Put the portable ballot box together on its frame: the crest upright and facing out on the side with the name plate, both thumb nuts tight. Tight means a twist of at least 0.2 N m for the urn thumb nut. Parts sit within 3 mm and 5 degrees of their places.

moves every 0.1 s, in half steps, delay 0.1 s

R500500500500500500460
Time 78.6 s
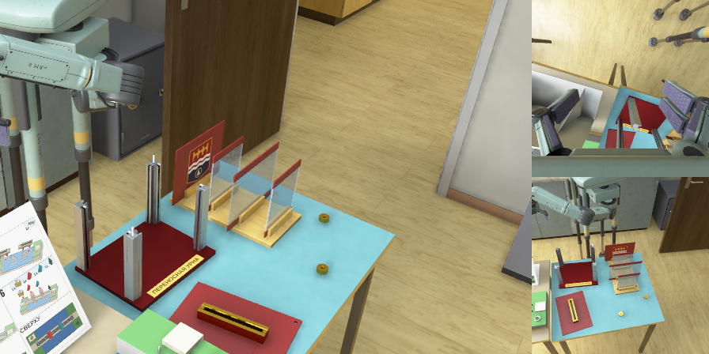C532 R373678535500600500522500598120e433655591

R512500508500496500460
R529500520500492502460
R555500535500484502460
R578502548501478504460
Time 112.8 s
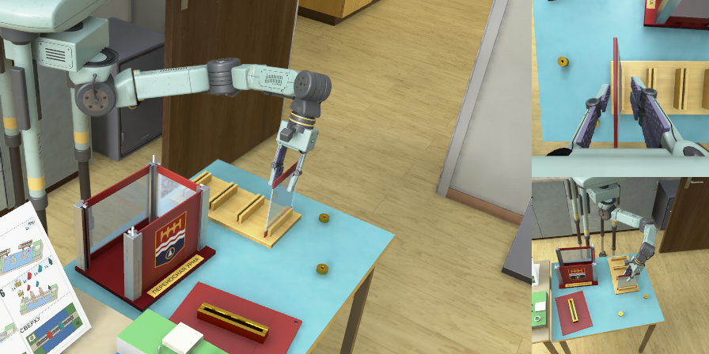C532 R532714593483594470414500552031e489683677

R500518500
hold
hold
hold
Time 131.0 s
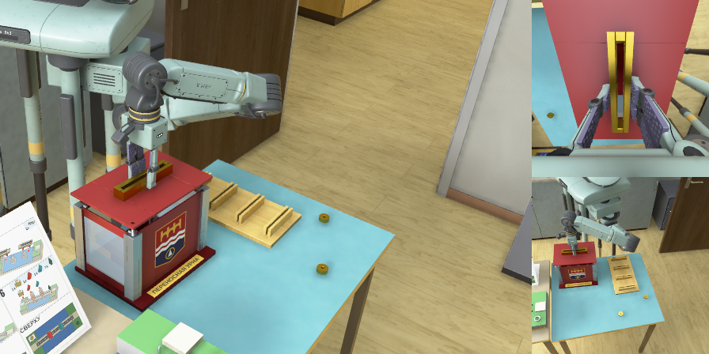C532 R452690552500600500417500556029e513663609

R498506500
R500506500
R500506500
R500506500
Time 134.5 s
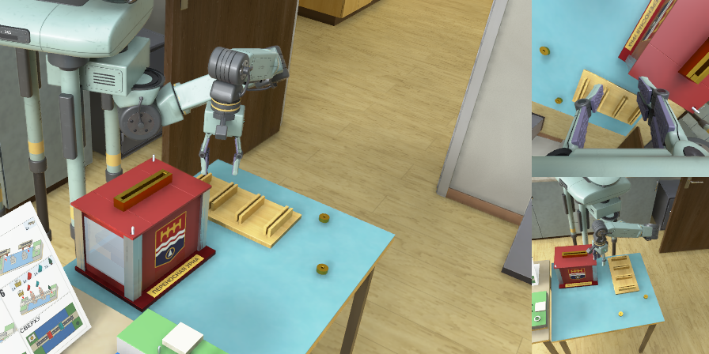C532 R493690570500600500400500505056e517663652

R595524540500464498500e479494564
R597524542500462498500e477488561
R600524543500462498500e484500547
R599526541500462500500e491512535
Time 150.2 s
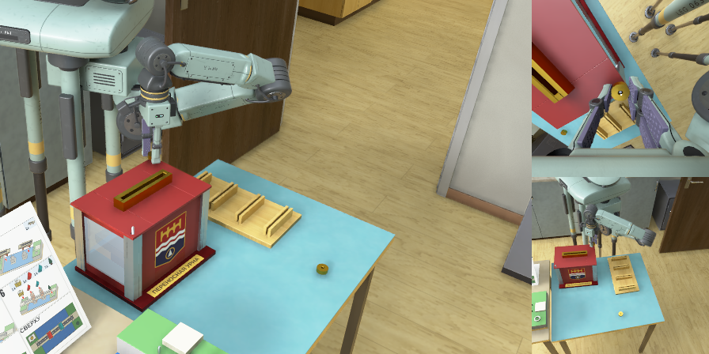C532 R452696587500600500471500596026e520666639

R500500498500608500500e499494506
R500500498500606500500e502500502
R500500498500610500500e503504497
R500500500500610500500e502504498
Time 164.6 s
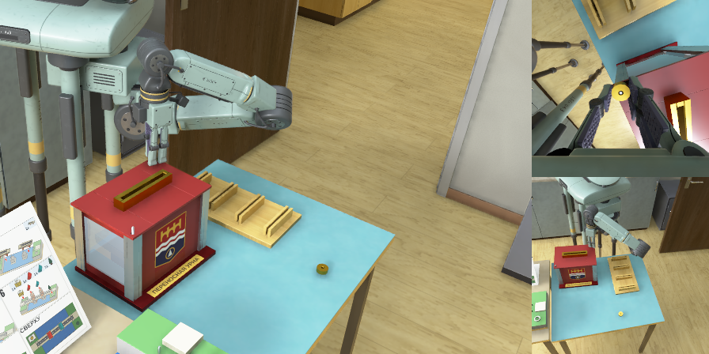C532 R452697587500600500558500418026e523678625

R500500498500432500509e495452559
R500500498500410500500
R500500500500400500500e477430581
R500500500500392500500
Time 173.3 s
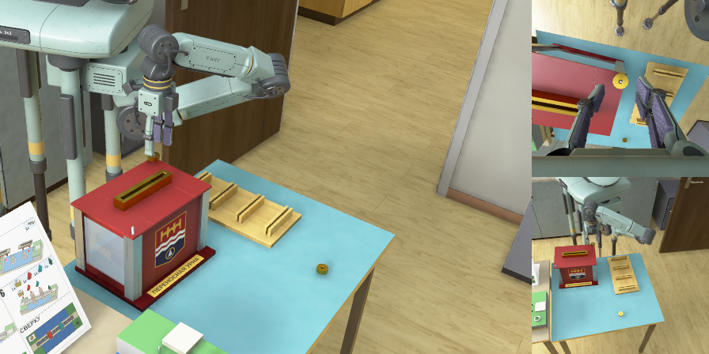C532 R454689586500600500535500594051e518663639

R584496471500450500500e498502554
R595514469500444500500e486486575
R599522468498442498500e482482567
R597524468498442498500e489492543
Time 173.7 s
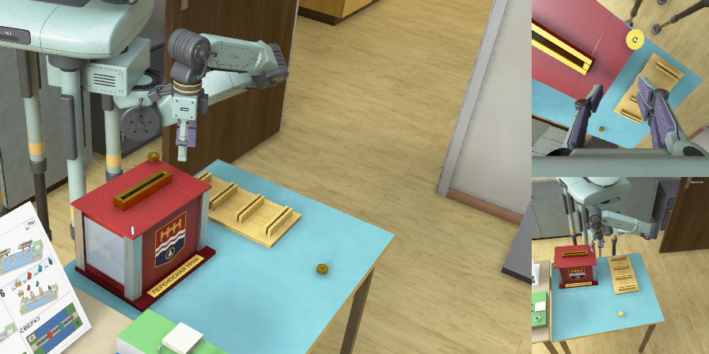C532 R473687580500600501496499600056e517661650

R599526466498440498500
R597526466500442498500
R599526466500442498500
R601526465498442498500e505508495
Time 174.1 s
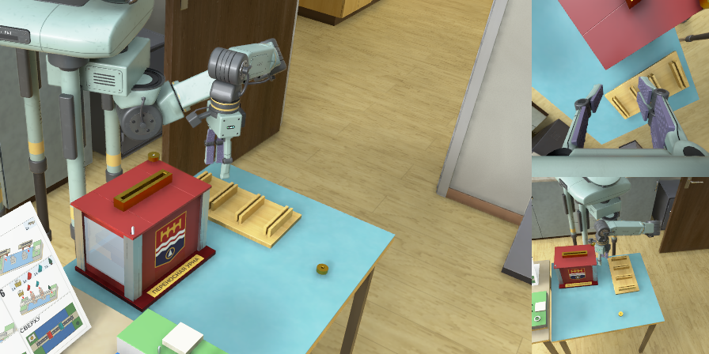C532 R492692574499600500459500591056e515660656

R599526466498442498500e508512488
R599526466500442498500e506506482
R597526466500442498500
R597526464499440496500
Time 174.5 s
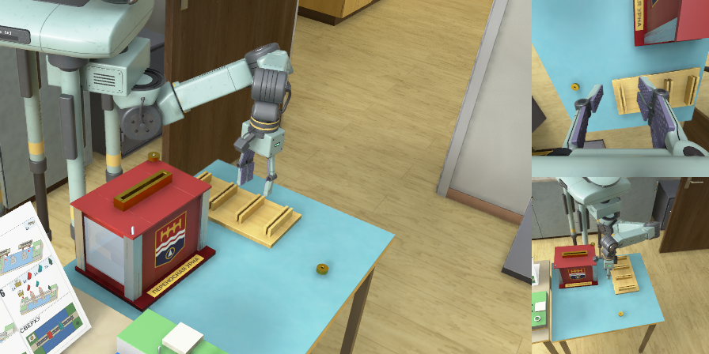C532 R514698567499600500424499565056e516661654

R597526464499442496500
R597532466498444498500
R593540467498448498500
R585554469500452498500
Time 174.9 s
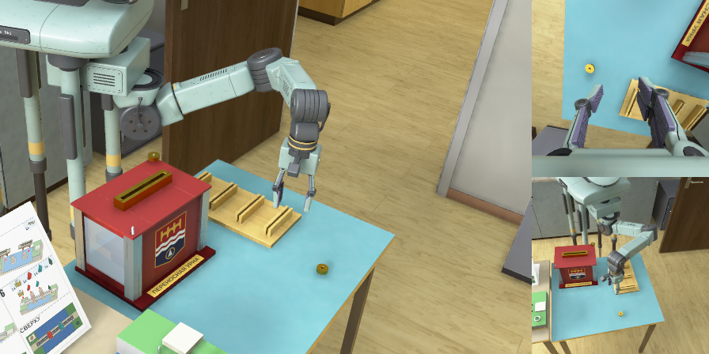C532 R538705559499600500402499521056e518662646

R576568471500460498500
R563582478499470496500
R551590482499478496500
R538592485498488498500
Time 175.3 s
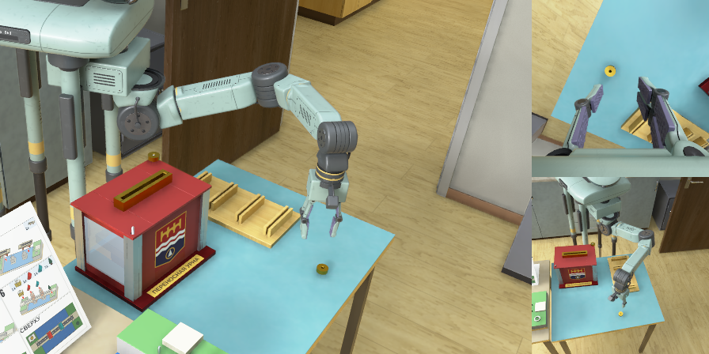C532 R554720555500600501400500493056e521669638

R526590488498494498500
R515568493
R507542496
R504518499
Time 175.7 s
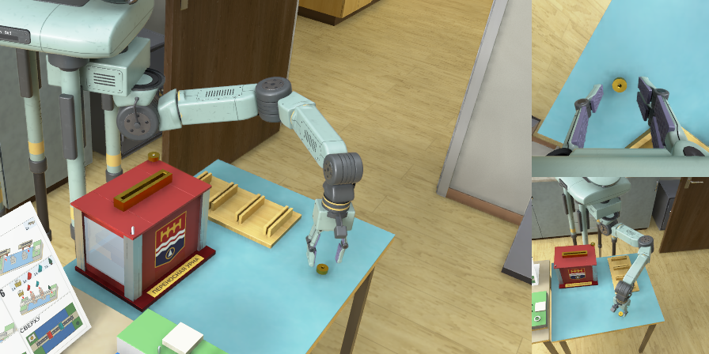C532 R559737553500600500401500489056e523678636

R502506500500500500500
R500500500
hold
hold
hold
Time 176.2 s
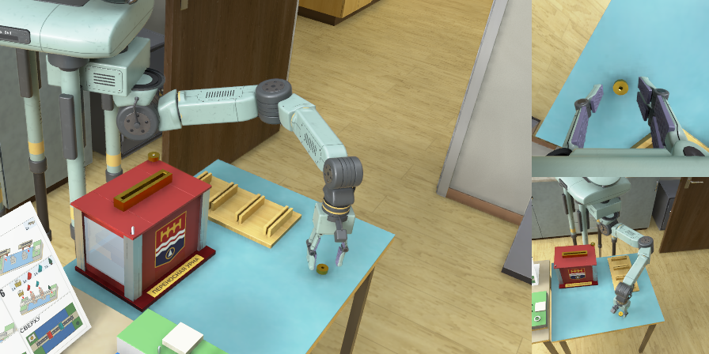C532 R560738553500600500401500489056e524679636

R498516502
R497532505500500500460
R499536504500500500460
R499528504500500500460
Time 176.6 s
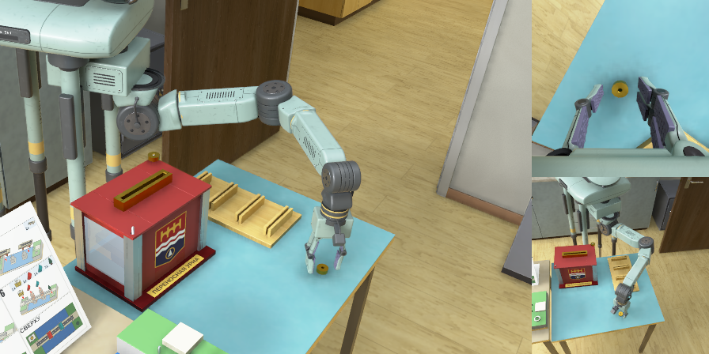C532 R559742553500600500401500488055e524680637

R498514502500500500460
R500504500500500500460
R500500500500500500466
hold
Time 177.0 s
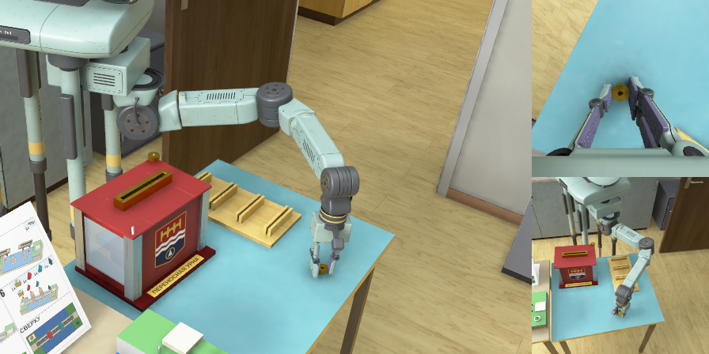C532 R559745554501600500401500488026e524682637

hold
hold
R498482498
R491462498500496500500
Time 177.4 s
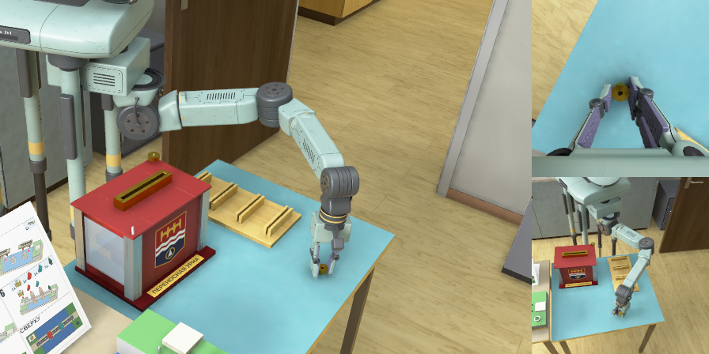C532 R559745554500600500401500488026e524682637

R467444491500482500500
R442436480500468500500
R423440474500458502500
R414448472500454502500
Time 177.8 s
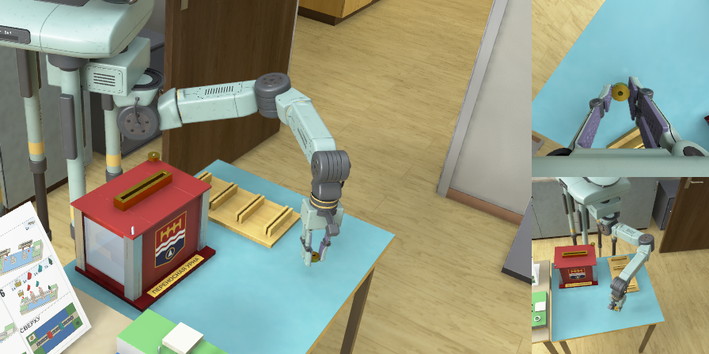C532 R550733551501600500404501472025e523675637

R411448468500452502500
R411450468500452502500e489472480
R412450470500452500500e493486477
R412450472500452500500e490482474
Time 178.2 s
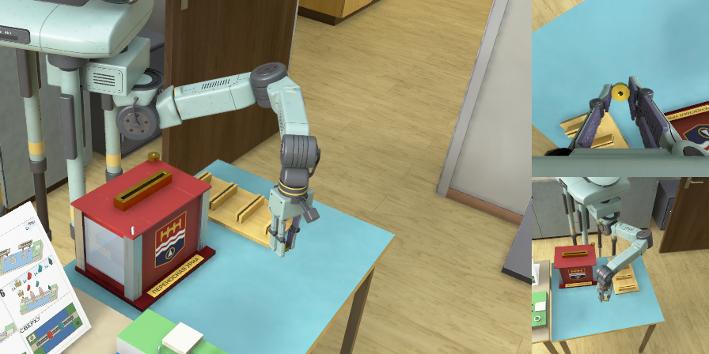C532 R530721544501600500421500439025e520667634

R412450470500450502500e491486467
R413450470500452502500e490482463
R413450470500452502500e483472461
R412448470500450500500e484480456
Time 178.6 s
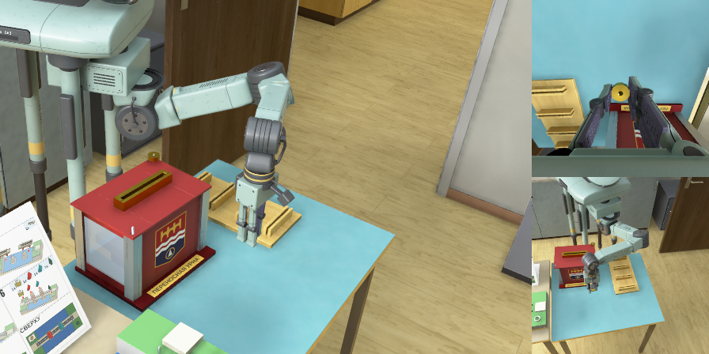C532 R511710537500600500448500414025e518663627

R412450470500450500500e481484453
R409450469500450502500e480488447
R412450470500452502500e474480448
R412450470500452500500e472480447
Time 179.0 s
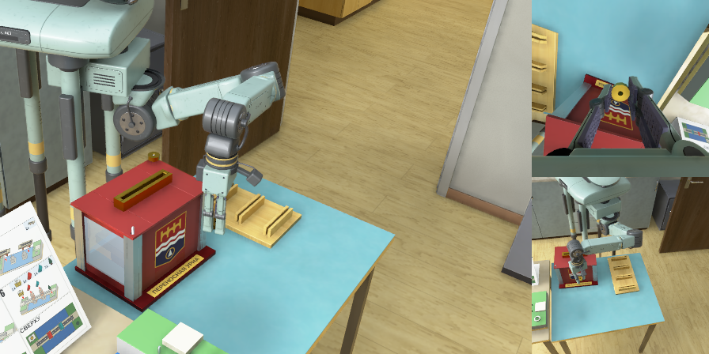C532 R491699530500600500483500401025e514659617

R412448470500452500500e469480443
R412450470500452500500e466486440
R413452470498452500500e460484441
R413450470498452500500e449470448
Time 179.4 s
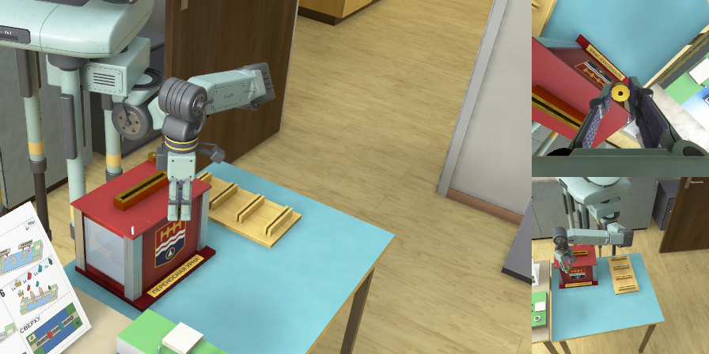C532 R474689524501600500515500401025e507654604

R416454472500454502500e445462455
R425462474500458500500e449468462
R447484481498470500500e467484472
R469504490498482500500
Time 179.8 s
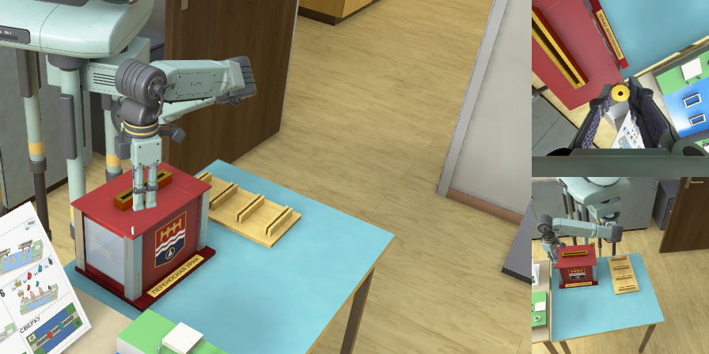C532 R454678517501600500551500414025e495647593

R489512496500492502500
R498512498
hold
R500502500
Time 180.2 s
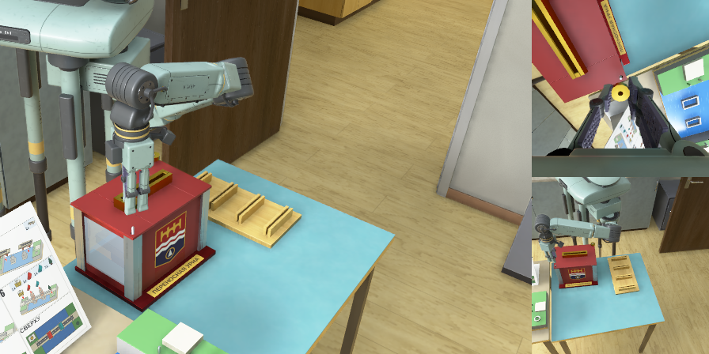C532 R452681516500600500555500417025e494647591

hold
hold
R500512502500494500500
R502528502500486500500
R504542499500484500500
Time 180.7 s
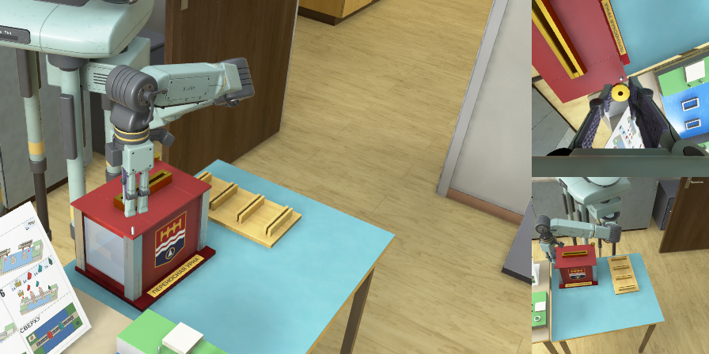C532 R452683517500600500558500418025e494647592

R502548500500484500500
R500540502500490500500
R500526500
R500516500
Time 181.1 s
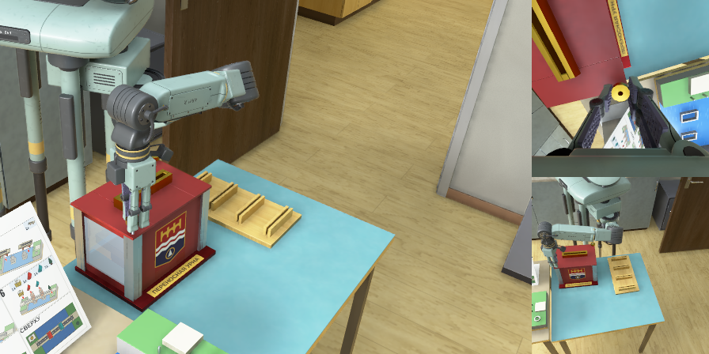C532 R452691517500600500565500424025e497650593

R500512500
hold
hold
hold
R500506500
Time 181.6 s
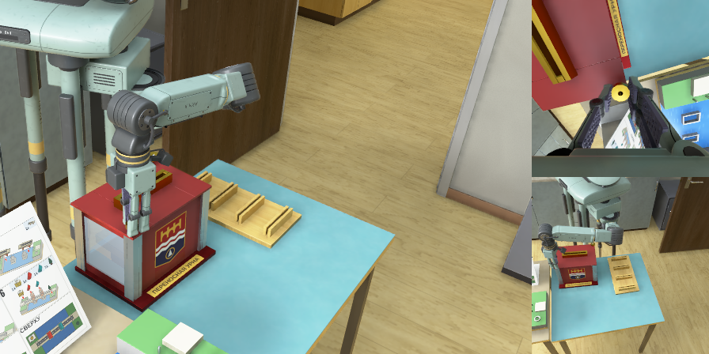C532 R452694517500600500565500424025e497650593

R500512500500504500500
R502510500500532500500
R500504500500564500500e512528487
R500500498500588500500
